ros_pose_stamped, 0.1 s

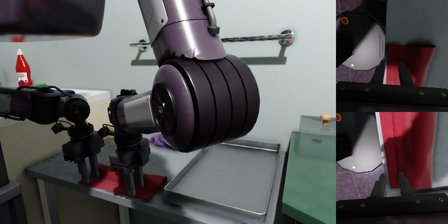R 230 -78 753, 9 0 -100, 100 -3 9, 28. L 233 83 752, 9 -1 -100, 100 -3 9, 28. Base. Camera -257 -432 1104, 86 44 -25, 44 -90 -4
right_pose: {position: {x: 0.2301, y: -0.0776, z: 0.7530}, orientation: {x: 0.716, y: 0.696, z: 0.031, w: 0.030}}
right_gripper: {position: 0.0280}
left_pose: {position: {x: 0.2335, y: 0.0833, z: 0.7522}, orientation: {x: 0.718, y: 0.695, z: 0.030, w: 0.032}}
left_gripper: {position: 0.0280}
base: {forward: 0.0000, left: 0.0000, turn_left: 0.000}

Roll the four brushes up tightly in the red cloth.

right_pose: {position: {x: 0.2298, y: -0.0768, z: 0.7646}, orientation: {x: 0.717, y: 0.697, z: 0.023, w: 0.026}}
right_gripper: {position: 0.0500}
left_pose: {position: {x: 0.2322, y: 0.0837, z: 0.7638}, orientation: {x: 0.718, y: 0.695, z: 0.024, w: 0.024}}
left_gripper: {position: 0.0500}
base: {forward: 0.0001, left: 0.0001, turn_left: 0.000}
